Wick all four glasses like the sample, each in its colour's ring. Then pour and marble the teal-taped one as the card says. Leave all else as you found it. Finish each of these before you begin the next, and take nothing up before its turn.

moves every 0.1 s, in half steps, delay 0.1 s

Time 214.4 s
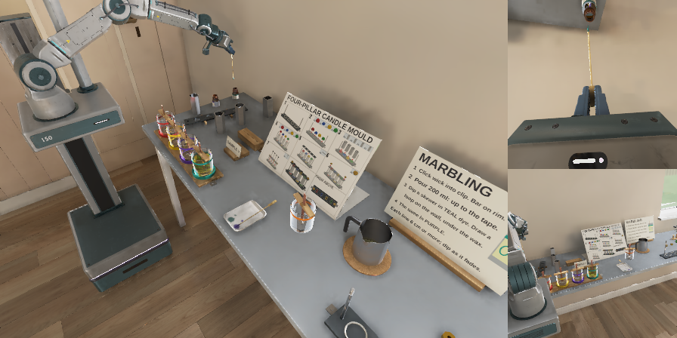C541 R467629628547571553425500566008e361559564

R470480378499508502500
R469494377499508502500
R468498374498510503500e479434438
R468500374498510503500e479444443
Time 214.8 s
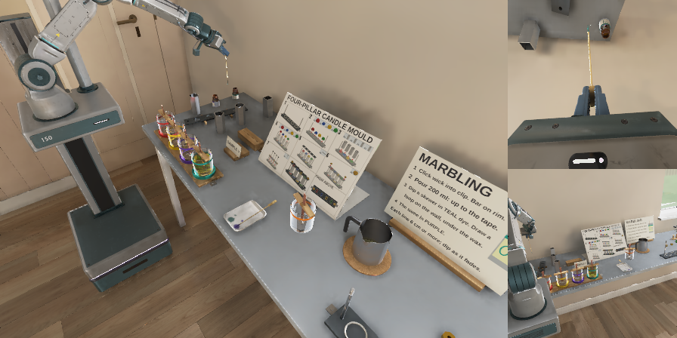C541 R461625603549572549429500571008e357541551

R468502374498510503500e481450442
R468502374498510503500e483456441
R468500374499512502500e480460444
R468500374499512502500
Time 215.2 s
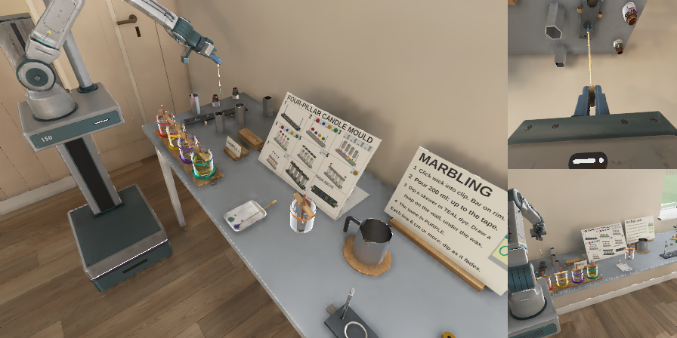C541 R456626579551573545434500575008e354534541

R470500376498512503500
R470502376498512503500
R468502374498512503500
R468500374498512503500e483480459
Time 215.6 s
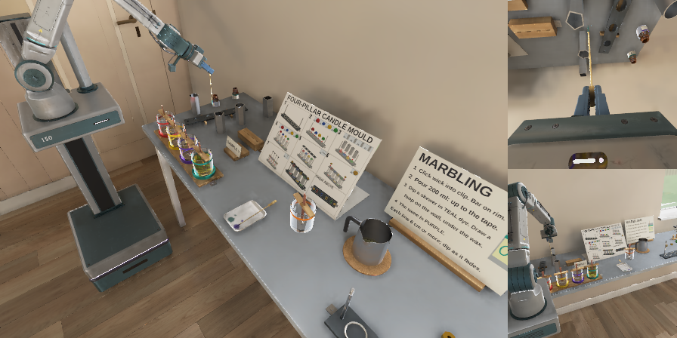C541 R449626550555574539442500581008e349525527

R468500374500512503500e485484463
R469500377500510503500
R467502376498510503500
R468500374498510503500
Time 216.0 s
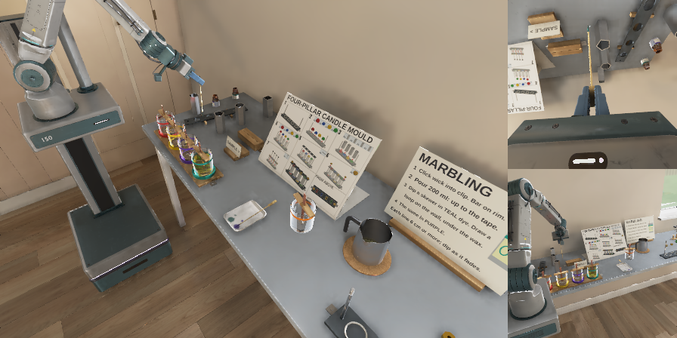C541 R443626524556575534448500586008e346523519

R467500376499510502500
R468502374499510502500e501498466
R468500374499510502500
R469500377499510502500
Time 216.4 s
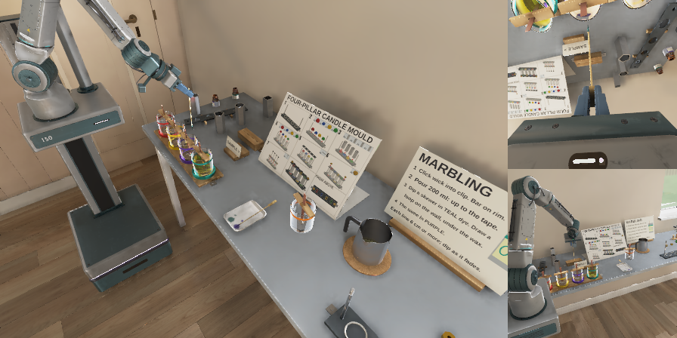C541 R436626497558576529455500589008e346522511

R469502380499508502500
R472502395500506503500
R478500417499504502500
R486500446499504502500
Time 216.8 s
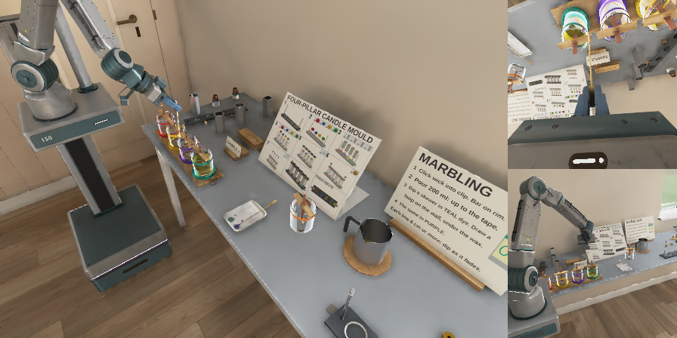C541 R431626474558577526459500591008e348523502

R492500468
R497500485e507504501
hold
hold
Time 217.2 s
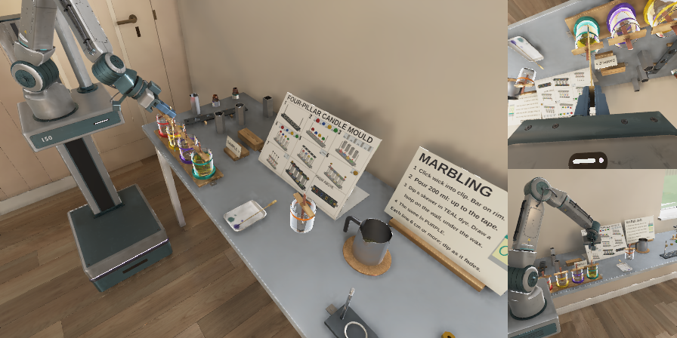C541 R429626467558578525461500592008e349524502

hold
hold
hold
R500500503
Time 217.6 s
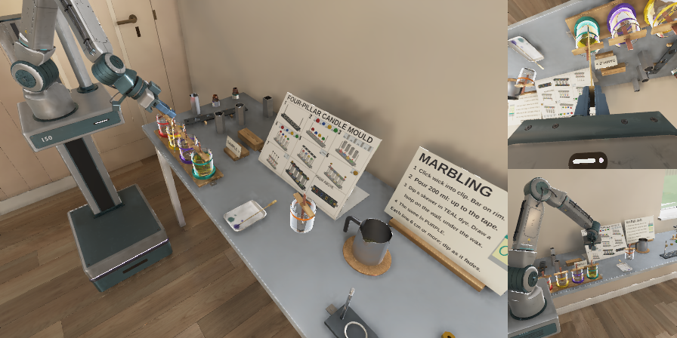C541 R429626468558578525461500592008e349524502

hold
R502500501
hold
hold
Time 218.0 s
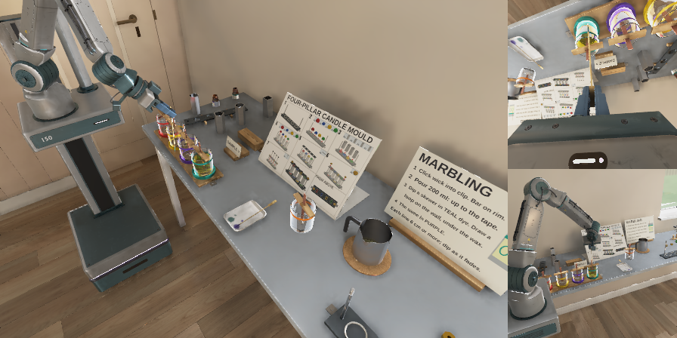C541 R429626468558578525461500592008e349524502

hold
R524506508502500494500
R551514516504500488500
R562526521506498489500
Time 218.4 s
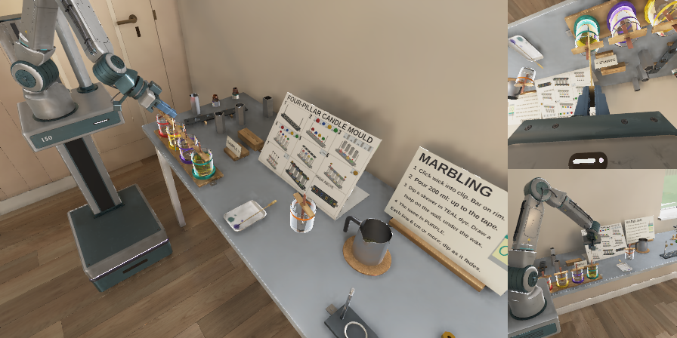C541 R432627469560576526461500592008e352526501

R558534517505498494500
R541544509502500501500
R525550504499500507500
R516548499498500509500e538532507
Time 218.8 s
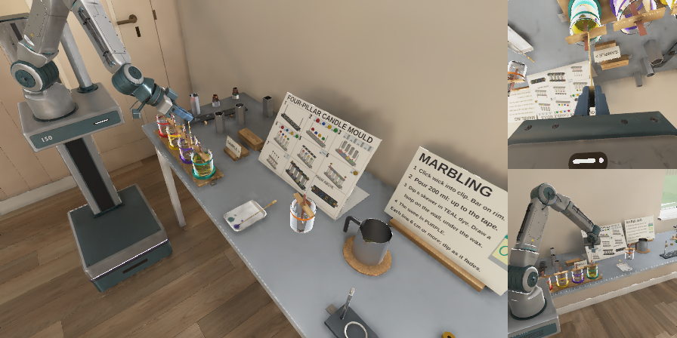C541 R443635472561574528460499592008e361533500

R511542499498500509500e531528509
R499524502
R488508503500502503500
R487500507
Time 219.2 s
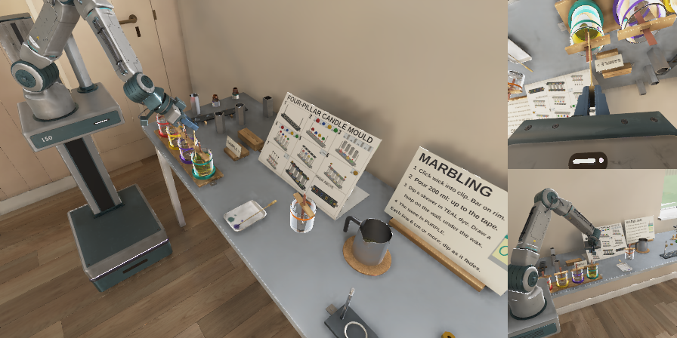C541 R444642472557577527460497592008e364536501

R494504511499500502500
R499512512
R500516510
R501516506
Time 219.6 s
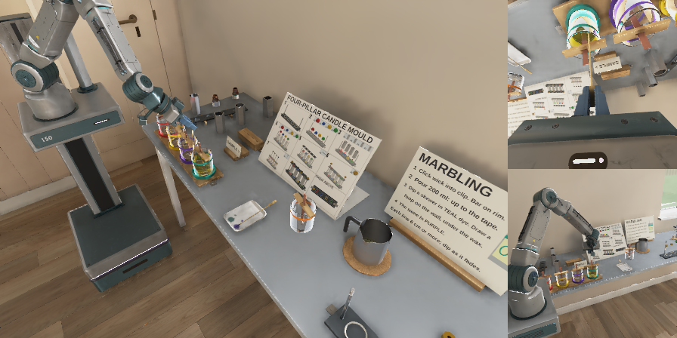C541 R443643474557578527460498592008e364537502

R500518503
R500518497
R499518494
R500514490
